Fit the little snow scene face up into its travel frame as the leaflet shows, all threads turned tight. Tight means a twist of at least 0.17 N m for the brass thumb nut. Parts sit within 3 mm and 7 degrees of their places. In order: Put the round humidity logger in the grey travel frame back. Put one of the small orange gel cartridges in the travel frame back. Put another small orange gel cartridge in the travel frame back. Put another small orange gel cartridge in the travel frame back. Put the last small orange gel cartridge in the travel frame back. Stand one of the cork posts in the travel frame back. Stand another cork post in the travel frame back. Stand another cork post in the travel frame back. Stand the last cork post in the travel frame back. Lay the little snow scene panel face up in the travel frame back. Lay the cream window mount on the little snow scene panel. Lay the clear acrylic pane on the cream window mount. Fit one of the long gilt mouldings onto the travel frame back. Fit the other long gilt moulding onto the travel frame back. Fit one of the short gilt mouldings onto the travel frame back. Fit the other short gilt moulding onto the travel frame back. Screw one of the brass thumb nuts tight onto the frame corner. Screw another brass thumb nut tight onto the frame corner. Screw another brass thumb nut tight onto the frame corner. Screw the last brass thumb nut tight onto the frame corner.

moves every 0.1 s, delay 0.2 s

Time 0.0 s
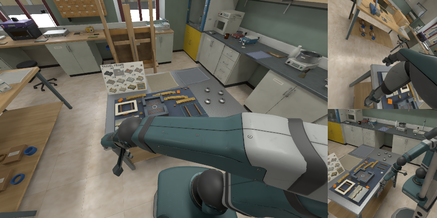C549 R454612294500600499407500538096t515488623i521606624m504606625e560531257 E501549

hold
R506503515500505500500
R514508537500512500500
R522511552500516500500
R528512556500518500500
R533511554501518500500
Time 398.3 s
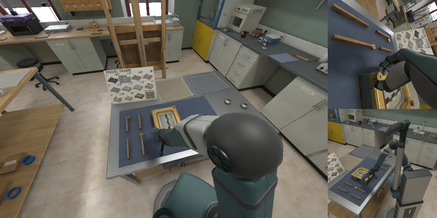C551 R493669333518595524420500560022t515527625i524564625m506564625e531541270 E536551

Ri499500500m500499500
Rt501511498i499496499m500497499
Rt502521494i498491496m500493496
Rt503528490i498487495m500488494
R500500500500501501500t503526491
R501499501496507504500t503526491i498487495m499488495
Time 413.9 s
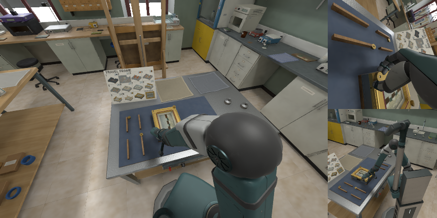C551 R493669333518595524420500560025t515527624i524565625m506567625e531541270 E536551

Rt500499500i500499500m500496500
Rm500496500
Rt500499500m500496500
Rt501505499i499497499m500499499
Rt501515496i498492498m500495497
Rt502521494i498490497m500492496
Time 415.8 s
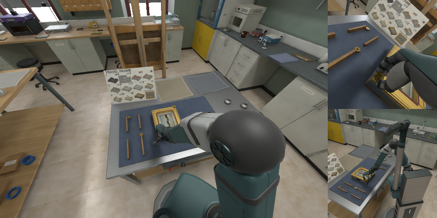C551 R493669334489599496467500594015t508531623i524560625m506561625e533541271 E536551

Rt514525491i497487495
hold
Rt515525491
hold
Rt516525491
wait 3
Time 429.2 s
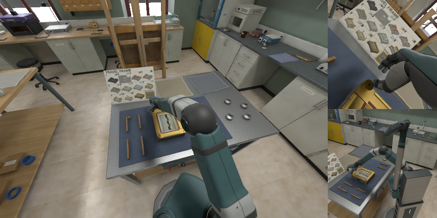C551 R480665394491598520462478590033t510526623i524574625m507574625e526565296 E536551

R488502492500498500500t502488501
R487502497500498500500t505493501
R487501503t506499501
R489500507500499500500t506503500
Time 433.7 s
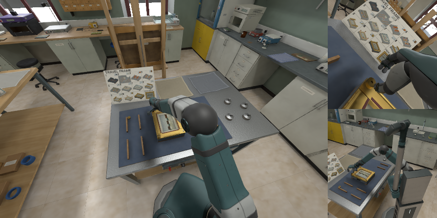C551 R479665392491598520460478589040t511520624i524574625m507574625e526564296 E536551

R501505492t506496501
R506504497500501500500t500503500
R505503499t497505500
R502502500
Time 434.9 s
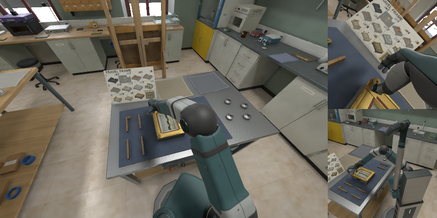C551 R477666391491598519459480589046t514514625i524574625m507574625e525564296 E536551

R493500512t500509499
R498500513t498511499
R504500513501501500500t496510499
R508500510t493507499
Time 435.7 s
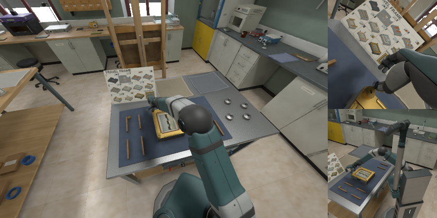C551 R479666398492598520461479590034t514525623i524574625m507574625e525568298 E536551

R506500489t502493501
R501500487t502492501
R496502486499499500500t503491501
R492502488499498500500t505490501
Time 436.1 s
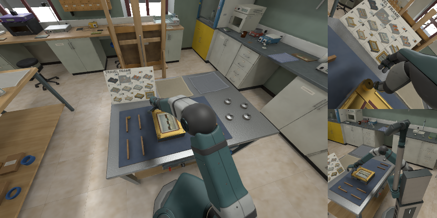C551 R480665394492598520461479590035t511524623i524574625m507574625e526565297 E536551

R488503493500498500500t508491501
R486504497500498500500t509493501
R487505502t509495501
R489505507
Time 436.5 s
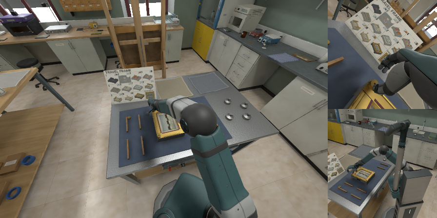C551 R476665392491598519458479589044t513515624i524574625m507574625e525564296 E536551

R494504511t505500501
R499501512t501503501
R504500511500501500500t499504500
R507499509500502500500t496505500
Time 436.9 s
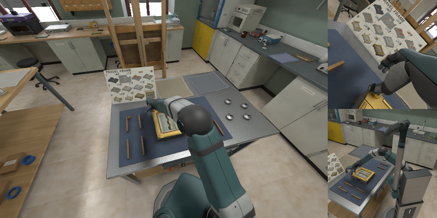C551 R474666396491598519459479589045t524514625i524574625m507574625e524568298 E536551

R511500506
R514500502501502500500t492503500
R514499497t490499500
R511501491t488495500
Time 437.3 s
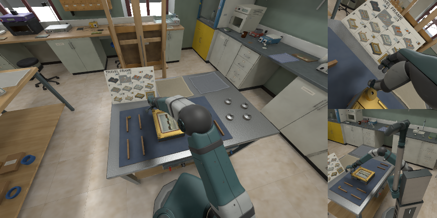C551 R478666398491598519461479590035t524524624i524574625m507574625e526568298 E536551

R506502488t488492500
R502502486t490489501
R496501487499499500500t496490501
R492500488500498500500t500493500
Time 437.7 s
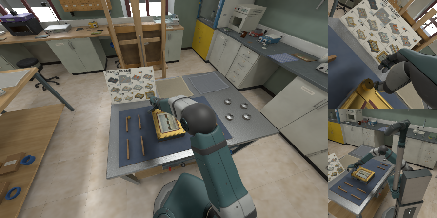C551 R481666394492598520462479590038t509522624i524574625m507574625e526565297 E536551

R493500489500498500500t503496500
R497501489t505499500
R502503492t505502500
R506505496t504504500
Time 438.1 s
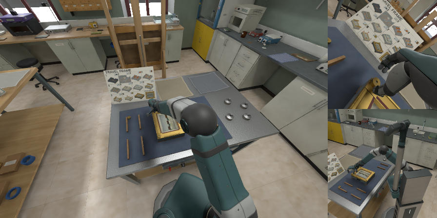C551 R479666389491598519460479589045t510514624i524574625m507574625e526563295 E536551

R505503499t503504500
hold
R501500500500500500500t501502500
hold
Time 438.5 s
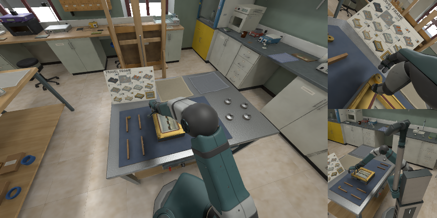C551 R480668388491598519460479589041t515518624i524574625m507574625e526563295 E536551

R500499501
R499497504
R497495507
R492496507
R487498506500499500500
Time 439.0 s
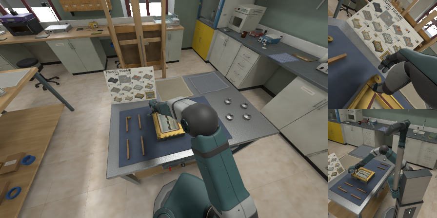C551 R479667390492598519460479589042t514517624i524574625m507574625e526563295 E536551

R487499507500498500500
R489500509t502507500
R493500512t501511500
R497500514t499513499
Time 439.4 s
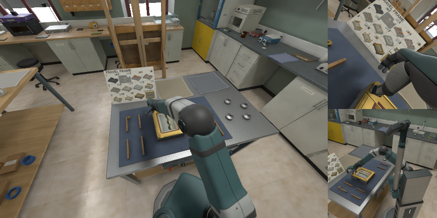C551 R475666393491598518458480589048t518511625i524574625m507574625e524566297 E536551

R503500513501501500500t496513499
R508501510500502500500t493508499
R511500506500502500500t492504499
R512500501t498497500
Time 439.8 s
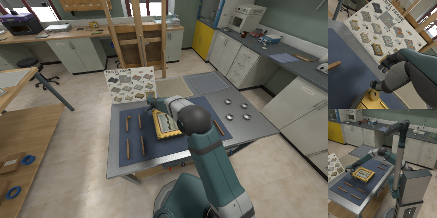C551 R476666397492598519460480589035t516524624i524574625m507574625e524569298 E536551

R511500496501501500500t501495501
R510500493t501495501
R506500489t502493501
R501500487t502492501
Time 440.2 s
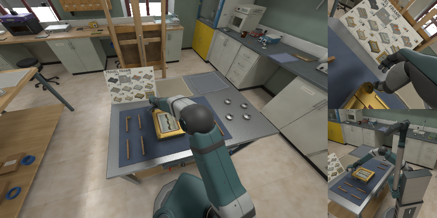C551 R481666396492598520462479590034t514525624i524574625m507574625e526567298 E536551

R496501487499499500500t503491501
R491502488499498500500t505490501
R488503492t507490501
R486504497499498500500t509493501
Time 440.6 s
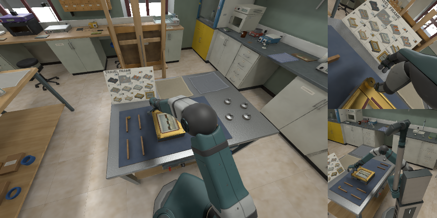C551 R479665392492598519460479589040t510520624i524574625m507574625e526564296 E536551

R487505502t509495501
R489506506500499500500t511497501
R492506509t513501501
R494506512500501501500t514506501
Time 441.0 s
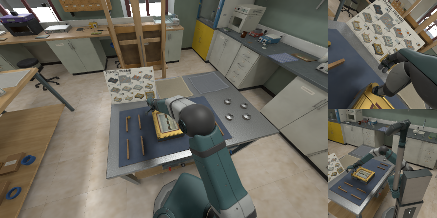C551 R475665394492598518458480588051t509509624i524574625m507574625e524566297 E536551

R499507513t515511501
R504507511501502502500t515518500
R507507508502503502500t512524500
R510507506t509528499
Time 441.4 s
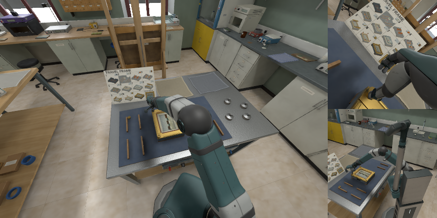C551 R476665397493598517459481589059t516500624i524574625m507574625e524568299 E536551

R510507502502502501500t506531498
R509507499t498508500i500496500m500497500
R505503500t492503500i500499500m500498499
R502500501502499499500t490501500i500499500m500498499
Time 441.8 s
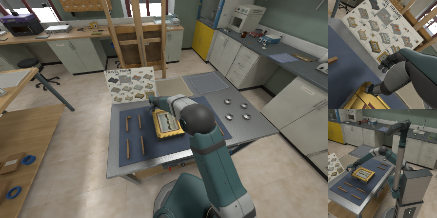C551 R480665396493598517461481590050t526509625i524574625m507574625e526566298 E536551

R500500496500492492500t490500500
R498502488499485485500t494504500i500496500m500496500
R496502483498481481500
R496503483497481482500t499504500i500496500
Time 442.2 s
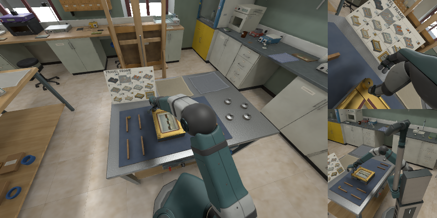C551 R480665393502599516450487586047t516510625i524572625m507571624e526565296 E536551

R498509489498487488500t499506500i500501501m500502501
R499513496499494495500t499503499i500501500m500502500
R500510499t500507499i500499499m500500499
Rt500506500i500501500m500501500
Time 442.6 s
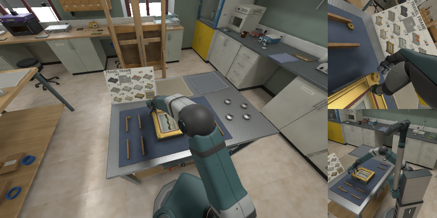C551 R480669389517597515433500574039t515516624i524570625m507570625e524566296 E536551

R500500499t500506500
Rt500502500i500501500m500500501
Rt500504499i500498499m500498499
Rt500501500i500501500m500501500
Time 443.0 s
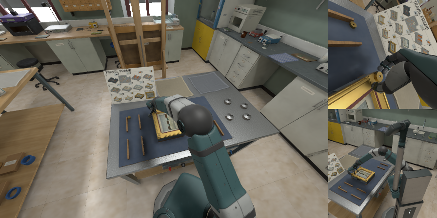C551 R480669388517597516433500574034t515522624i524570625m507570625e524566296 E536551

Rm500501500
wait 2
R500499499t500504500i500495500m500496500
hold
Rt500504500i500495500m500496500
Rt500504500i500495500m500496500
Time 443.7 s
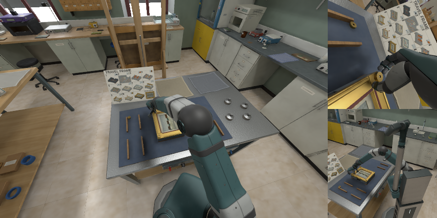C551 R480669388517597515433500574029t516524624i524568625m507568625e524566296 E536551

Ri500495500m500496500
R500500500t499499500i500495500m500496500
Ri500499500m500496500
Rt500501500i500499500m499500500
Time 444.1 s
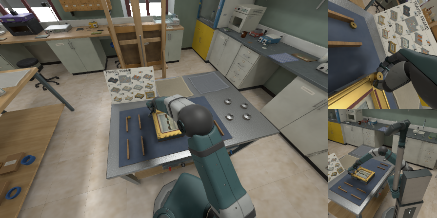C551 R480669388517597516433500574021t516527624i524563626m507563625e524566296 E536551

Rt501512497i499495498m499497498
Rt502520495i498490497m499493497
R501500500498503502500t501519494i498489496m500492496
R501500501496508505500t501518495m500492497
R501500502494513508500t501519494i498489496m500491496
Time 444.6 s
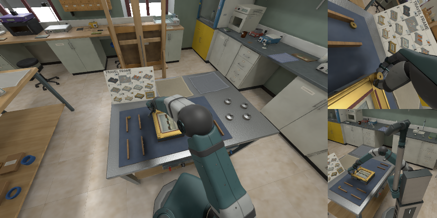C551 R480669388515598513436500577017t515529624i524561625m506562624e524566296 E536551

R502500502493516509500m500491497
R502500501493517510500t503520494
R503500501494517510500t504522493i498489496m500490496
R503500501495516510500t506524492i498488496m499489496
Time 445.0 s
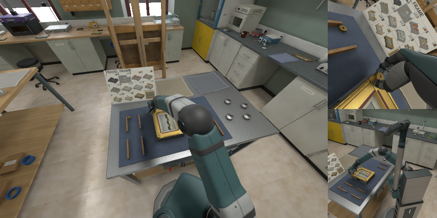C551 R480669388505600502452500588017t513529624i523560625m506562624e525567297 E536551

R503500500497515510500t506526491i498487496m499488495
R502500500498511508500
Ri498487495
hold
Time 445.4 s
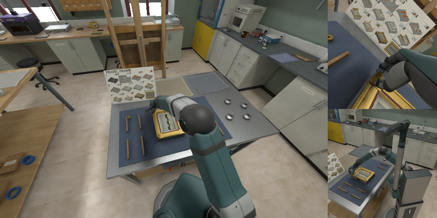C551 R480669389490600497472500596016t513530624i524560626m506562624e526566297 E536551

hold
Rt503513496i499493498m500494498
Rt499500500i500501500m500499500
Rt500498500i500502500m500502500
Rt500496500i499504500m500504500
Rt501493500i500511500m500509500
Rt502494500i500511500m500509501
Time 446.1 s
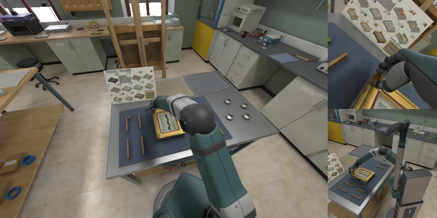C551 R480669389491600497472500596022t513527624i524563626m506564624e526566297 E536551

Rt502497500i500506500m500505501
Rt501500500
Rt502501500
hold
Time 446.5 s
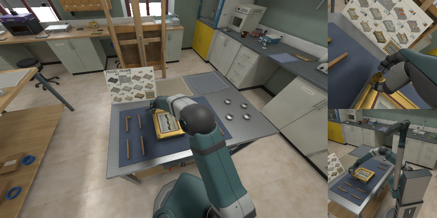C551 R480669388491600497472500596035t514522624i524572626m506572625e526566297 E536551

hold
R499499499504490494500
R498499499508480487500
R498500498509476484500
R498500498510476484500
R498500498510476484500
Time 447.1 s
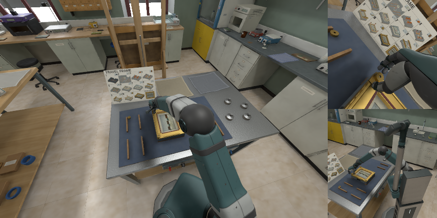C551 R480669388505600506450498587035t516522624i524572626m506572625e525566297 E536551

R498501497509478485500
R498500498506486491500
Rt500504500i500494500m500495500
hold
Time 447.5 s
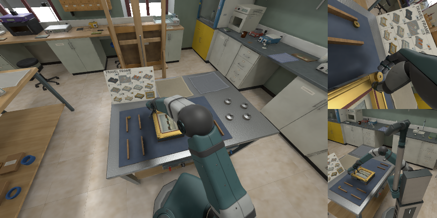C551 R480669388521595523426500567034t516522624i524571626m506572625e524565296 E536551

R500500500500500500500t499504500i500494500m500494500
Rt499504500i500494500m500494500
Rt500504500i500494500m500494500
Rt500499500i500494500m500494500
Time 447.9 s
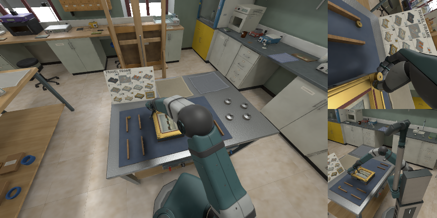C551 R480669388521595523426500567023t515526624i524564626m506565626e524565296 E536551

Rt500501500i500498500m500499500
Rt501511497i499494497m500496497
Rt502522493i498490496m500491495
Rt503529490i497486495m499488494
R501500500499501501500t502527490
R501499501496507504500m499488494
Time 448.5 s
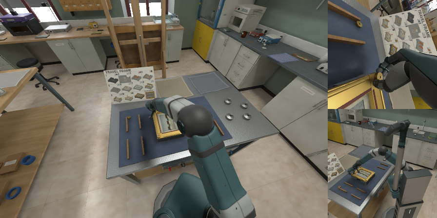C551 R480669388521595523426500567017t516529624i524560625m506561625e524565296 E536551

R502499503492514508500
R503499503491519511500
R503499503491521513500
R503499503491522514500
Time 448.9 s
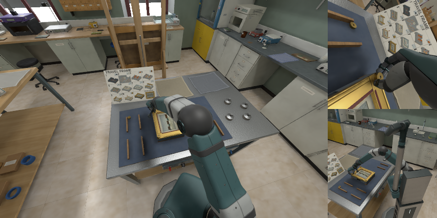C551 R480669388511599508442500582016t514529624i524560625m506561624e524566297 E536551

R504499502492522514500
R504500501494520513500
R504500501496517512500
R503500501498511507500
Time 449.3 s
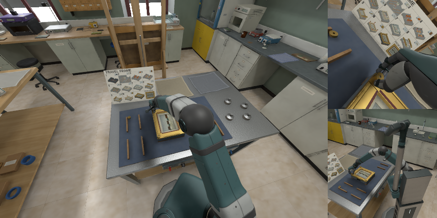C551 R480669388495600498467500594016t513529624i524560625m506561624e526566297 E536551

Rt505526491i498487495m500488496
R501500500
R501500500500500500500t504520493i498490496m500491497
R500500500t501507498i499497499m500497499
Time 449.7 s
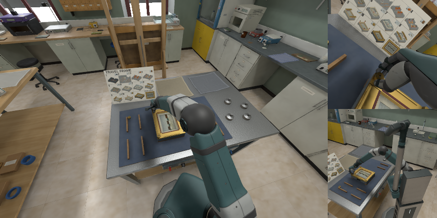C551 R481669389488599497476500597016t514529624i525560626m506561625e526566297 E536551

Rt499499500i499501500m499501500
Rt499497500i499503500m499503500
Rt500496500i500505500m500505500
Rt500493500i500512500m500509500
Rt501495500m501507500
Rt501498500i499505499
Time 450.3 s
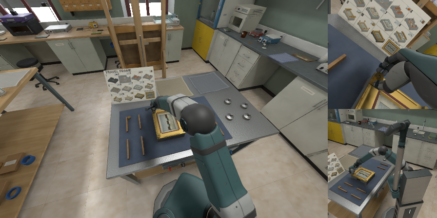C551 R481669389488599497476500597028t514524624i524566626m506567625e526566297 E536551

hold
Ri500499500m500500501
Rt502501501
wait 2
R498500499504490494500t503501500
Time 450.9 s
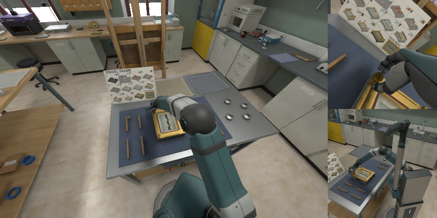C551 R480669389488599497476500597034t514522625i524571625m506571626e526566297 E536551

R498500498508481488500
R498500498510478486500
R498500498510478486500t500500499
R498501498510478485500t499500500
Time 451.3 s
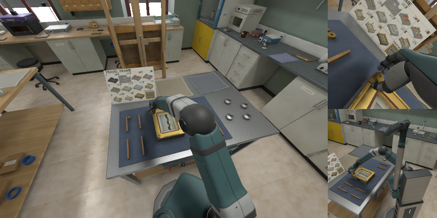C551 R480669388504600507451496587033t517523625i524571625m506571626e525566297 E536551

R498501498510478485500t498499500
R498501498510478485500
R498501498510480486500t498499500
R498501498506487491500
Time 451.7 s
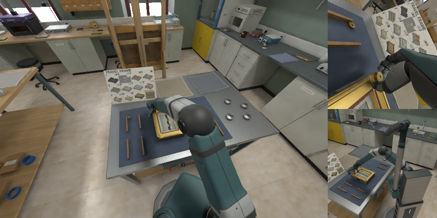C551 R480669388520595526425498566034t516522624i524571625m506571626e524565296 E536551

Rt500505500i500495500m500494500
R500500500
Rt500505500i500495500m500494500
Rt500504500i500495500m500494500
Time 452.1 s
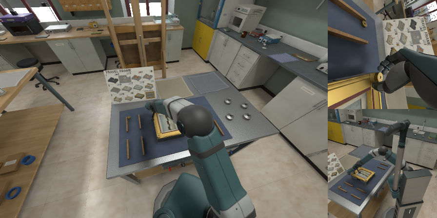C551 R480669388523592530420500560026t515526624i524567625m506566626e523565295 E536551

Rt500499500i500495500m500494500
Rt500499500i500494500m500494500
Ri500494500m500499499
Rt500502500i500499500m500498499
